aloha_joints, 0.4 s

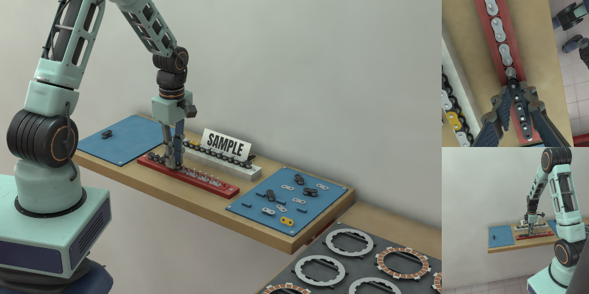R joints 14 29 -4 115 3 35 91, 445 -133 924, 0 0 -100, -93 38 0, 17. Torso joints 398. Base. Camera -1154 -693 1846, 85 23 -47, 26 -97 0
[0.252, 0.513, -0.070, 2.016, 0.061, 0.613, 1.595, 0.12, 0.398, 0.000, 0.000, 0.000]

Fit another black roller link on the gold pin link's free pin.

[0.252, 0.515, -0.070, 2.017, 0.061, 0.608, 1.594, 0.23, 0.398, 0.000, 0.000, 0.000]
